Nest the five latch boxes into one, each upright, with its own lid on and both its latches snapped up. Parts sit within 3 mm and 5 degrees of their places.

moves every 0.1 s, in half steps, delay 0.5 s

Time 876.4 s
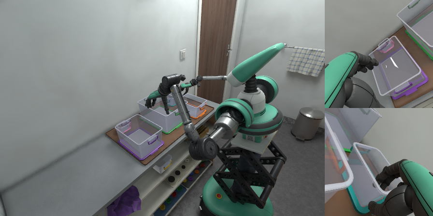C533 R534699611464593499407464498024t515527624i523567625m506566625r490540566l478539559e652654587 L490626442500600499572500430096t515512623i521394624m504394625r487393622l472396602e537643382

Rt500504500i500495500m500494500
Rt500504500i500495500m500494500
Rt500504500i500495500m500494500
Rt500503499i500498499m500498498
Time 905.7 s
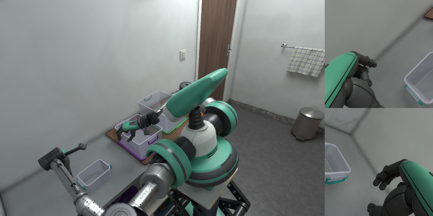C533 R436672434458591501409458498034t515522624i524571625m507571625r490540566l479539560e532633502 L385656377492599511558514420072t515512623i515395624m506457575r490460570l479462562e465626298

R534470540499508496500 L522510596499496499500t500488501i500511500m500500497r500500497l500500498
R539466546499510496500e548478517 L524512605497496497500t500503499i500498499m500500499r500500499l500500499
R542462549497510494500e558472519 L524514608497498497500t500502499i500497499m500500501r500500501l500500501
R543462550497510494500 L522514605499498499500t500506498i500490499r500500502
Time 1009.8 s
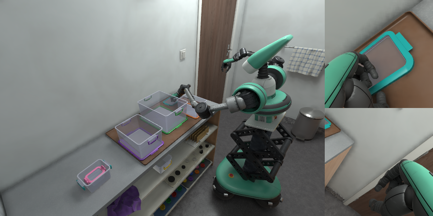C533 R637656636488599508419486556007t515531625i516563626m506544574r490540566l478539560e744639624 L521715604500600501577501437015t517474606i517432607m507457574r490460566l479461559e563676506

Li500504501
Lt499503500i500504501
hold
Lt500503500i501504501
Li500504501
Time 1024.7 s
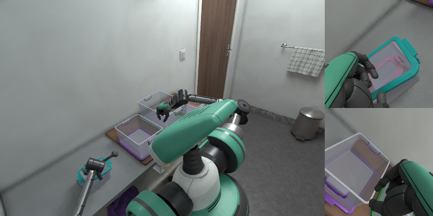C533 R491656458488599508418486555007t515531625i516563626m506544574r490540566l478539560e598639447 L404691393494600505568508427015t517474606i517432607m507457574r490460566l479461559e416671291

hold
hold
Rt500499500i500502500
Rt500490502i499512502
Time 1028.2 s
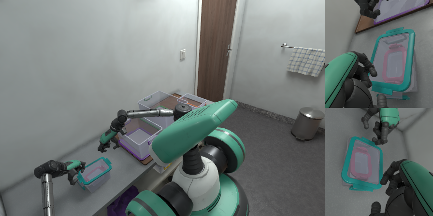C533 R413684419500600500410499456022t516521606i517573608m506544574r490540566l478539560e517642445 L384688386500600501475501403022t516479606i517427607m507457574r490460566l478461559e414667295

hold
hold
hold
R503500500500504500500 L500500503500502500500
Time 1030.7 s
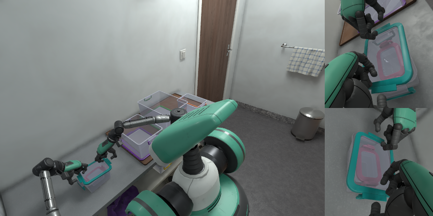C533 R411695415500600500407500463022t517521606i517573608m506544574r490540566l478539560e515646444 L382695390500600500453500411022t516479606i517427607m507457574r490460566l478461559e413669305

R500502500501500499500 Li499499502
hold
Li499498503
R499504501
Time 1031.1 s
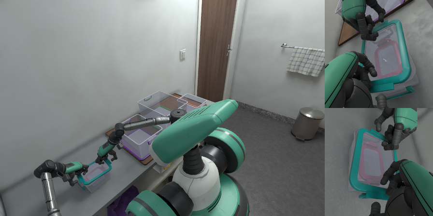C533 R411698415500600500407499463022t517521606i517572607m506544574r490540566l478539560e515647444 L382697391500600501453500412021t516479606i517428606m507457574r490460566l478461559e414669305

R499506501
Li499498503
hold
Ri500501502 Li499497503
hold
Rt500503500i500498501 Lt501497500i500501502
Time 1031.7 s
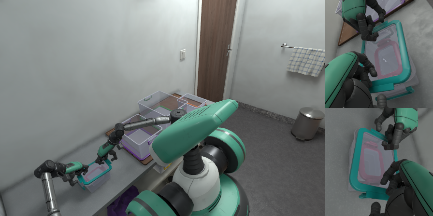C533 R411698415500600500407500463022t517521606i517572607m506544574r490540566l478539560e515647444 L382697391500600501453501412021t516479606i517428607m507457574r490460566l478461559e414670305

Rt500505500i500496501 Lt501495500i501504501
Li501505500
Ri500496501
Rt500502500i500496501 Lt500499500i500504501
Ri500496501 Lt500503500i500504501
Rt501502500i501496501
Rt501503500i500501500 Li500504501
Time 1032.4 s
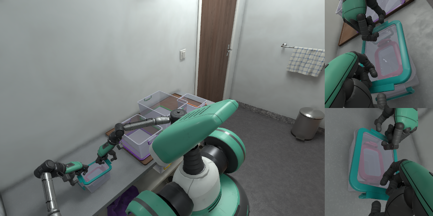C533 R411698415500600500407500463016t517525606i517569607m506544574r490540566l478539560e515647444 L382697391500600501453501412016t517475606i517431607m507457574r490460566l478461559e414670305

Rt501500500i500500501 Lt499500500i500499501
Rt500501499i500497499m500500499r500500499l501500499 Lt500496499i500501500m500500499r500500499l500500499
Rt500504498i501494498m500500497r500500497l501500497 Lt500493499i500503499m500500497r500500497l501500497
Rt500506498i501492498 Lt501493498i501506498
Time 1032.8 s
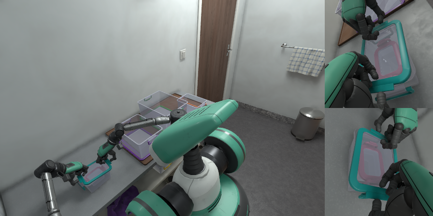C533 R411698415500600500407500463013t517527606i517566607m506544574r490540566l478539560e515647444 L382697391500600501453501412015t517477606i518435606m507457574r490460566l478461559e414670305

Rm500500497r500500497 Lm500500497r500500497
Rt501506498m500500497r500500497l501500497 Lt501494498i501507498m500500497r500500497l501499497
Rm500500497r500500497 Lm500500497
R503504500m500500497r500500497 L499504499m500500497r500500497
R501502501i501492497m500500497r500500497l500500498 L499502499m500500497r500500497l500500498
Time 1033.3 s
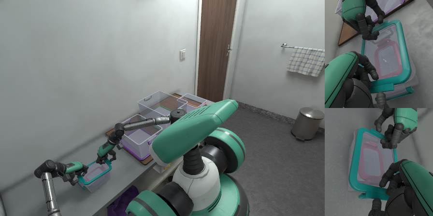C533 R411698415500600500407500463012t517528606i518566607m506544573r490540565l479539558e515647444 L382697391500600501453501412012t517474606i518436606m507457572r490460564l479461558e414670305

R501498501m500500497l500500498 L499500499i501508498m500500497l500500498
R501494501t501505499m500500497r500501497l500500498 L499494499m500500497r500499497l500500498
R501484501 L499486499
R501476501m500501497l500501499 L499478499t501497499m500499498l500499499e496486498
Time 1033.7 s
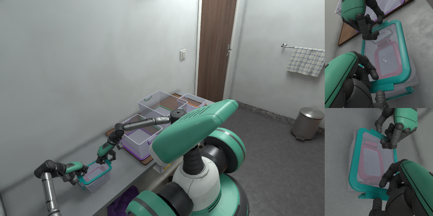C533 R411698415500600500407500462011t517529605i518566607m506544569r490540561l479539555e515647444 L382697391500600501453501412011t517472606i518435607m507457569r490460561l479460555e414670305

R501472501 L499472499
R500470500r499501499l500501499 L499468499r499499499
R500470500 L499470499
R500474500 L499472499i502509495m500499499l500499499
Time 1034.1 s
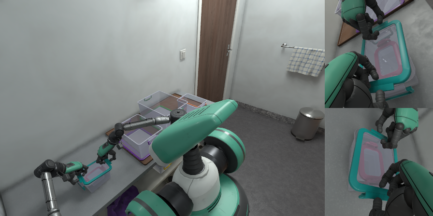C533 R411697415500600500407500462011t517529606i517566608m506544565r491540558l479540553e515646444 L382696391500600500453500412010t517471606i517435608m507457565r490460558l479460552e413669305

R501482501r500501499l500501499 L499480499r500499499
R501486501 L499486499
L499492499
hold
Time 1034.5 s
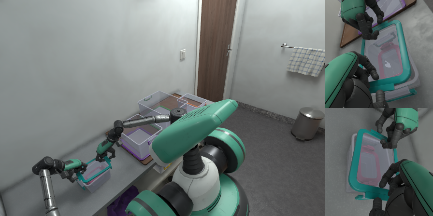C533 R411691415500600500407500462011t517529606i517566608m506545563r490541557l479541552e515644444 L382690391500600500453500412011t517471606i517435608m507456564r490459557l479459552e413666306

L499498499
hold
hold
R497506500500496500500 L500506494500496500500
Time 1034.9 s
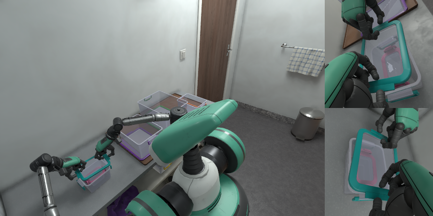C533 R411688415500600500407500462011t517529606i517566608m506545563r490542556l478542551e515643443 L382687391500600500453500412011t517471606i518435608m507455563r490458556l478458551e412665306

R493514501500492500500 L500512489500490500500
R489520500500488500500 L498518483500486500500
R486522500500484500500 L496520482500484500500
R487522498500486500500 L498520483500484500500
R492516500500490500500 L500516486500486500500
R496508501499494501500 L500508492
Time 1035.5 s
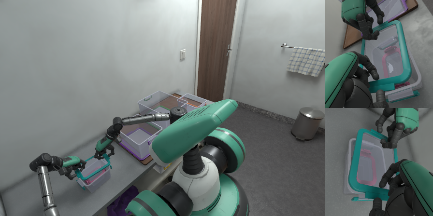C533 R411689415500600500408500460011t517529606i517566608m506545563r490542556l478542551e514644443 L382687390500600500454500411011t517471606i518435608m507455563r490458556l478458551e412666304

R499502501
hold
R501500501
hold
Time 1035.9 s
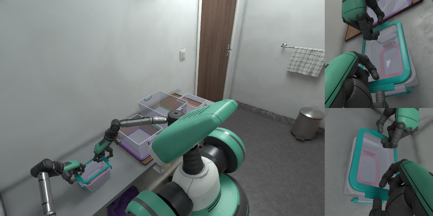C533 R408693414500600500413501451011t517529606i517566608m506545563r490542556l478542551e510647440 L382692387500600500464500407011t516471606i518435608m507455563r490458556l478458551e413668298

hold
R503500503501500499500 L501502499500498500500
R503500506501498499500 L504504499501496499500
R503502506 L506504500500496497500
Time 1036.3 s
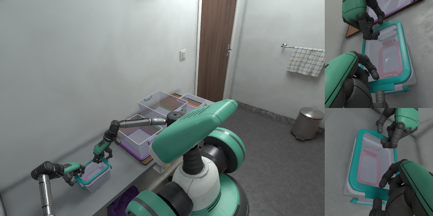C533 R407694414500600500414500450011t517529606i517566608m506545563r490542556l478542551e510648439 L382692386500600500466500406012t516472606i518435608m507455563r490458556l478458551e414668298

R504502504499498499500
L503500500
L501500499500498500500
Rt502504499i502491495r500501500
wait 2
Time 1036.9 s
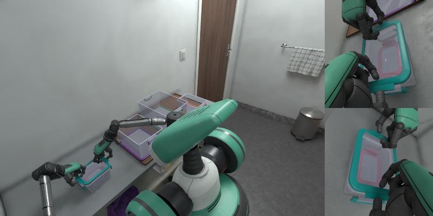C533 R407694415501600500414501448011t516529606i517566608m506545563r490542556l478542551e510648439 L383693386501600500467500406012t516472606i518435608m507455563r490458556l478458551e414669297

R501504501501500501500 L499504499
R500510503 L499508499t503497499r500499500
R500514503 L499512499500498503500
R501514501 L499512499
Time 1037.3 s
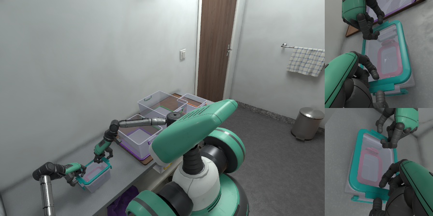C533 R408694415501600500415501448011t517529606i518566608m506545563r490543556l478542551e510648439 L383693386501600500468500405012t516472606i518435608m507455563r490458556l478458551e414669297

R501512501e503500503 L499510499
R501510501e503498503 L499508499
R501506501e504500502 L499508499
R501504501
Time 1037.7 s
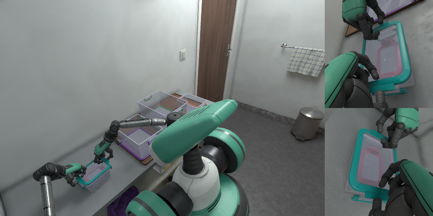C533 R407696415501600500415501447012t517529606i518565607m506545563r490543556l478542551e510649439 L383695387500600500468500405012t516472606i518435608m507455563r490457556l478458551e414669297

L499502499
R501502501
hold
hold
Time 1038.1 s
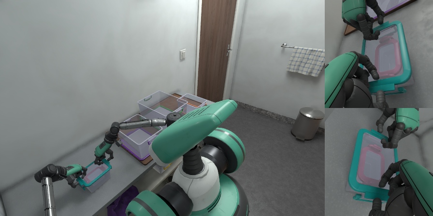C533 R408698415501600500415501447012t517528606i518565607m506545563r490543556l478542551e510649439 L383697387500600500468500405012t516472607i518435608m507455563r490457556l478458551e414670296

Rt501504499i500494498 Lt502497499i500507497
Rt500501499i500498499 Lt501499500i500502499
Rt500499500i500501500 Lt500501500i500499500
Rt500498500i500501500 Lt500502500
Rt500497500i500502500 Lt500503500i500498500
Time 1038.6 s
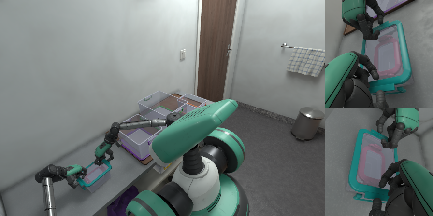C533 R407698415501600500415501447012t517528606i518565607m506545563r490543556l478542551e510650439 L383697387500600500468500405012t516472607i518435608m507455563r490457556l478458551e414670296

R500498500499500501500t500497500i500503500 Lt500503500i500497500
Rt500494500i500505499m500500502r500499501l500499501 Lt499505500i499494500m500501502r500501501l500501501
Ri499505500m500499506r500500503 Lm500501505r500500503
Rr500499504l501498505 Lt500503500m500502507r500501504l500501504
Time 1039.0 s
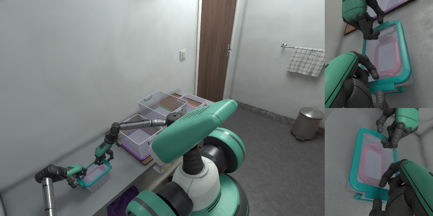C533 R408698415501600500415501448013t516528606i518567607m506545563r490543556l478542551e510650439 L383697387500600500468500405013t517473607i518434608m507455563r490457556l478458551e414670296

Rm500500506r500497505l501499504 Lm500501507r500503505l500501504
Rm500500506r500498506 Li499499500m500500506r500502506l501501506
R501494499r500500504l500501503 L501492499m500500504r500500504
R501486499r500501503l500500503 L501484499r500499503l501501504
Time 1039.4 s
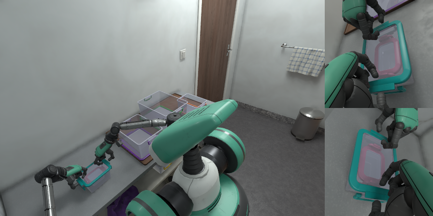C533 R408698415500600500415500448021t517522606i518571607m506544565r490542557l478541551e510650439 L383697387500600500469500405020t516478607i518429608m507456565r490458557l478459551e414670296

R501474501r500500502 L500476500m499500502r500500502l500500502
R500468500m500500501 L501468501
R500466500r500499501l500500501 L501466501l500500501
R501466499 L500466500
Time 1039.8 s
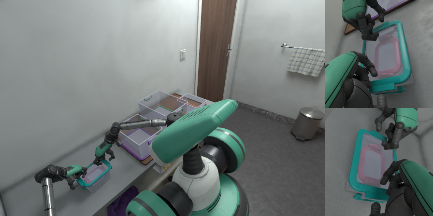C533 R408698415500600499415500448022t517521606i517573607m506544573r490540564l479540556e510650439 L383697386500600500468500405022t516479607i517427608m507457573r490460564l479460557e414670296

R501472499 L500472500
R500482500l500499501 L500482500
R500490500 L500490500
hold
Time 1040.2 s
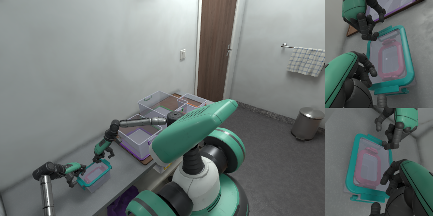C533 R408692415500600500415500448022t517521606i517573607m506544574r490540566l478540558e510647440 L383691386500600500469500405022t516479607i516427608m506457574r490460566l478461559e414668297

Rl501500500
hold
hold
hold
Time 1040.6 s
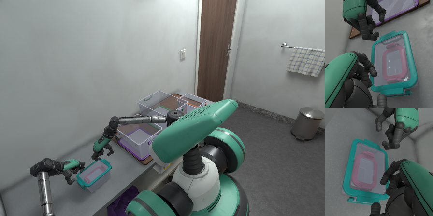C533 R408688415500600500415500448022t517521606i517573607m506544574r490540566l478539559e510646439 L383687386500600500469500405022t516479607i516427608m506457574r490460566l479461560e413667298

L503500500
hold
hold
L500500500
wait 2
Lt500500501i500499502
Lt501505508i499493510
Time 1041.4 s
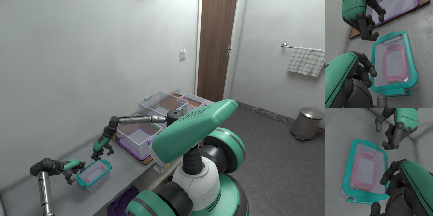C533 R408688415500600500415500448022t517521606i517573607m506544574r490540566l479539559e510645439 L383687387500600500469500405022t516479607i516427608m506457574r490460566l479461560e413667298

Lt501516516i498480516
Lt502527516i499474514
Lt498528508i500479506
Lt499517501i501489500
Lt497508499i500495499
hold
Lt499502500
hold
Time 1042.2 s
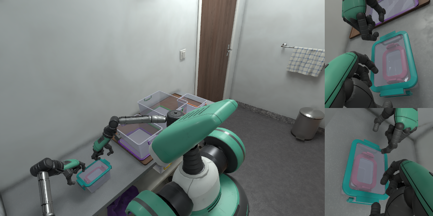C533 R408688415500600500415500448022t517521606i517573607m506544574r490540566l479539559e510645439 L383687387500600500469500405055t518499624i514402625m506457574r490460566l479461560e413667298

hold
hold
Rt500499502i499502503
Rt501494510i498510512
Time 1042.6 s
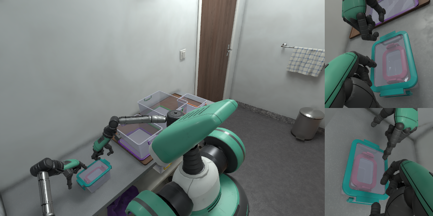C533 R408688415500600500415500448022t517521606i517573607m506544574r490540566l479539559e510645439 L383687387500600500469500405071t515512623i515395624m506457574r490460566l479461560e413667298

Rt503482517i498522517
Rt500472515i499528512
Rt500475507i501519505
Rt497484500i501511499
Rt498493498
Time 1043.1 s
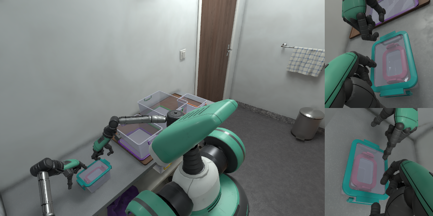C533 R408688415500600500415500448026t517519609i516576612m506544574r490540566l479539559e510645439 L383687387500600500469500405072t515512623i515395624m506457574r490460566l479461560e413667298

Rt498497499
hold
hold
hold
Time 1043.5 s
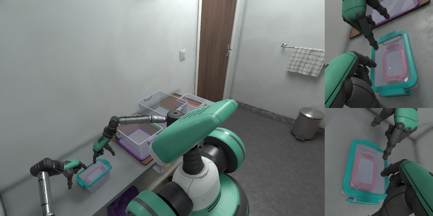C533 R408688415500600500415500448068t517491624i515604624m506544574r490540566l479539559e510645439 L383687387500600500469500405072t515512623i515395624m506457574r490460566l479461560e413667298

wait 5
R501498501500504500500t500509502i500495501 L500498500500496497500t500494502i500509502
R501498501497510500500i500495501 L499496499502492496500
R503496503493518501500t500508501i500496500 L497494497502484493500t500494501i500507501
R503494503490524501500e517490515 L497494494503478492500t500495500
R504492504489530500500 L496492493503472489500e502494473
R506490506487534501500 L495492491503466489500t499499500i500503500
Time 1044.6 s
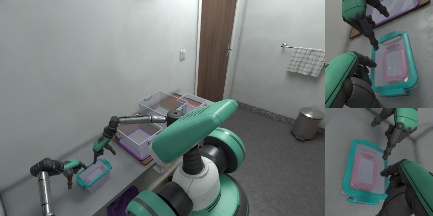C533 R408688415500600499415500448070t515488623i515603625m506544574r490540566l479539559e510645440 L383687387500600500469500405071t515512623i515395624m506457574r490460566l479461560e413667298

R506492506487536501500 L493492493505464487500t499499500i501500500
R504494507487538501500 L493494493505464487500i500499500
R504496507487538501500t500502501i500506499 L495494491503464486500t500499500i500498500
R506498506486536503500t500507501i500501500m500500498r500500499l500500499 L495498491503464486500
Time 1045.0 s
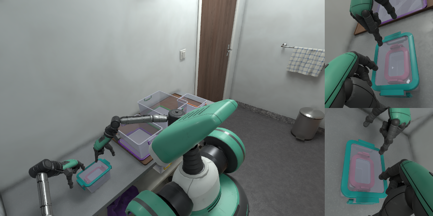C533 R408687416499600494408497461056t515497624i515593627m506544574r490540566l479539559e513644442 L382686386505600502482503402059t515504625i515404625m506457574r490460566l479461560e413666294

R506498506486536503500t500499500i500503498m499500500r499500500l500500501 L495498491505466487500
R506500506486538500500i500502499m500500501l500500501 L495500491505466487500
R504500504486538500500m500500501r500500501l500500501e511486506 L495502491503464486500
R506500506487536501500 L495502491503464486500
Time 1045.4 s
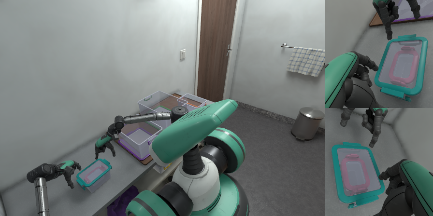C533 R409686417496599485401494487056t515498624i515593627m506544574r490540566l479539559e518642446 L381685385514599507508506401058t515503625i515404625m506457574r490460566l479461560e415666288

R506504506486536503500 L495504491505464487500
R507506504484538501500 L496508493505466487500
R507510504486538500500t500505501r500500499l500500499 L497514491503466486500
R506510506487536501500t500510501i500499500m500500497r500500497l500500497e504494502 L496516490503466486500
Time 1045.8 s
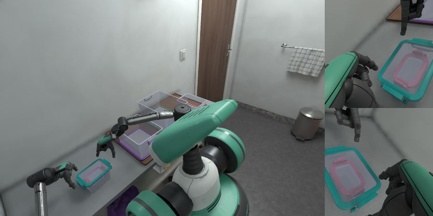C533 R410685418490597477401493515056t515498625i515593627m506544574r490540566l479539560e522640448 L380684383521597515534507406058t515503625i515403625m506457574r490460566l479461560e416665282

R504512504487532501500t500515501i500494501l501500497 L496514493503468489500
R504508502490528501500i500494501m500500497r500500497 L497512494503474492500
R504508502493520501500i500496500m500500497r500500497l501501497 L499510496502482493500
R501504501494514500500t499487499i499511497m500500503r500500503l500500502 L499504496502488496500
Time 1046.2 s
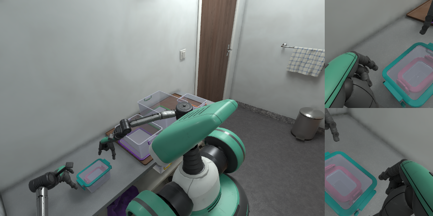C533 R411686419482594470409495541056t515497624i515593627m506544574r490540566l479539560e524640449 L380686382525594523558505419058t515503625i515403625m506457574r490460566l479461560e418664277

L499500499500494497500
Rt500487499 L500500500
L500500500500500500500
hold
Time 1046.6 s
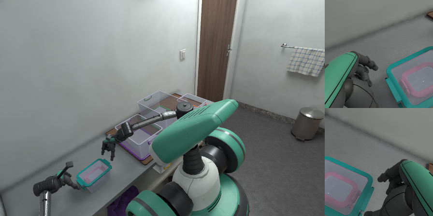C533 R411689419474591468420499561039t515511626i516586628m506544571r490540563l479539557e525640449 L379689381527591531574501433058t515503625i515403625m506457574r490460566l479461560e419663273

Ri500505498
Rt500504501m500500499r500500499
Rt500510501i500499500m500500497r500500497l500500498
Rt500514501i500494501
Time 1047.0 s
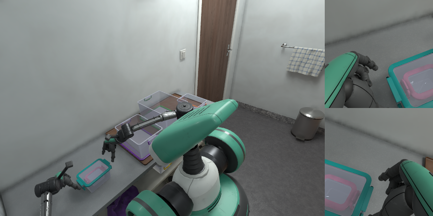C533 R411689420473590467423500564055t515498625i515592627m506544574r490540566l479539559e524640449 L379689381527591533577500436058t515503625i515403625m506457574r490460566l479461560e419663273

Rm500500497r500500497l501500497
R501502501t500511500i500493501m500500497r500500497l501501497 L503500500
R503510500t501516499i501486500m500500497r500500497 L504508502500498500500
R503520500501498499500t500486499i500514497m500499503r500501503l500500502 L507518504
R504534502t500481499i500516497l500500502 L507530504500498500500
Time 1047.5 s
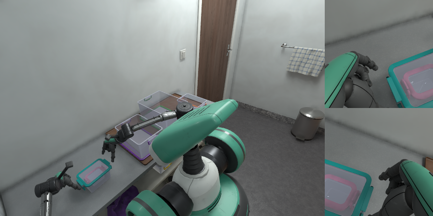C533 R411689420473591467423500564049t515503626i515590628m506544573r490540565l479539558e524640449 L379689381527591533577500436058t515503625i515403625m506457574r490460566l479461560e420663273

R501544501501498501500m500500505 L506540503500498500500
R499548499i500505498r499500502l500500502 L506544503
R494542494e490514496 L507542507
R492530488 L511530512
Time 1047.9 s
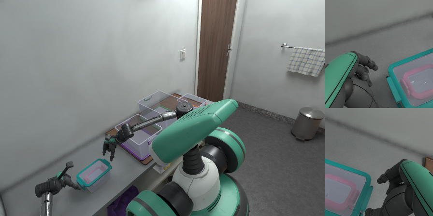C533 R411690420473591467423500564027t516519625i516578629m506544569r491540561l479540555e524641449 L379690381527591533577500437058t515503625i515403625m506457574r490460566l479461560e420663273

R489516486 L512516513
R490506487 L510504513
R493502490 L508500509
L504500504
